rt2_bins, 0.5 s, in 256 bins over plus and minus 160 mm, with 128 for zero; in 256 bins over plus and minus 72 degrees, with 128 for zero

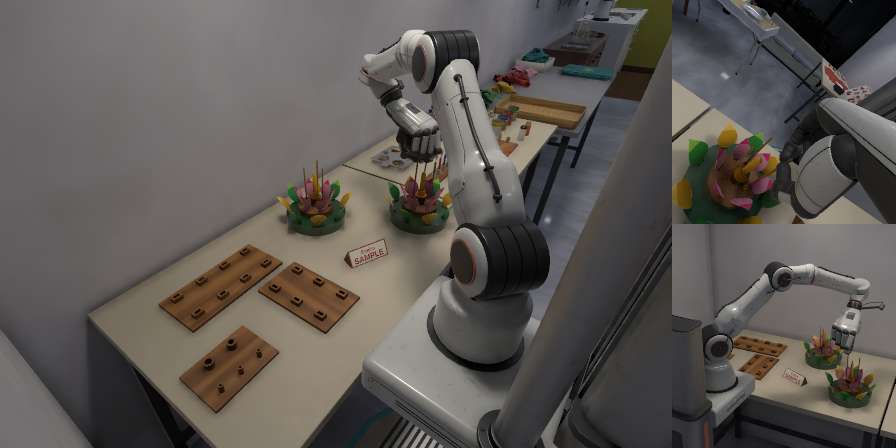R 434 -426 205, -10 3 -99, -99 -4 10, 0, tips 24 54 154, 26 76 157, 9 63 94, -15 59 84, -31 58 76. Base. Camera -41 508 698, 53 -62 -57, -76 -65 -1

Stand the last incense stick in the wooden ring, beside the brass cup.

0 127 128 121 128 128 128 255 128 128 128 128 128 128 128 128 128 128 128 128 128 128 128 128 128 128
